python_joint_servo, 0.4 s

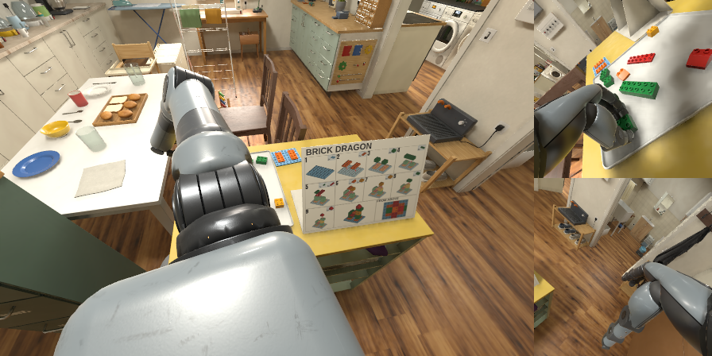R joints 86 42 -40 80 -122 99 -135, 617 -34 1320, 0 0 -100, 100 0 0, 96, tips 17 -13 122, 29 106 123, 6 107 125, -18 107 121. L joints -2 97 -117 65 69 73 28, 36 727 889, -2 -1 -100, -99 14 1, 26, tips 17 -26 123, 26 -69 124, 6 -68 124, -13 -40 63. Torso joints 757. Base. Head 71 49. Camera 75 75 1509, 21 62 -75, 95 -33 0
right.servo_j([1.505, 0.732, -0.695, 1.399, -2.135, 1.725, -2.364])
right.gripper.move(0.096)
right.move_thumb(0.017, -0.013, 0.122)
right.move_index(0.029, 0.106, 0.123)
right.move_middle(0.006, 0.107, 0.125)
right.move_ring(-0.018, 0.107, 0.121)
left.servo_j([-0.037, 1.685, -2.042, 1.140, 1.203, 1.275, 0.484])
left.gripper.move(0.026)
left.move_thumb(0.017, -0.026, 0.123)
left.move_index(0.026, -0.069, 0.124)
left.move_middle(0.006, -0.068, 0.124)
left.move_ring(-0.013, -0.040, 0.063)
torso.move(0.757)
base.move(0.000, 0.000, 0.000)
head.move(1.238, 0.854)

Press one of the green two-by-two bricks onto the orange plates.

right.servo_j([1.505, 0.732, -0.695, 1.398, -2.135, 1.724, -2.365])
right.move_index(0.029, 0.106, 0.124)
left.servo_j([0.051, 1.856, -1.996, 1.297, 1.086, 1.179, 0.534])
left.gripper.move(0.011)
left.move_thumb(0.020, -0.053, 0.114)
left.move_index(0.025, -0.053, 0.120)
left.move_middle(0.006, -0.053, 0.119)
left.move_ring(-0.013, -0.041, 0.059)
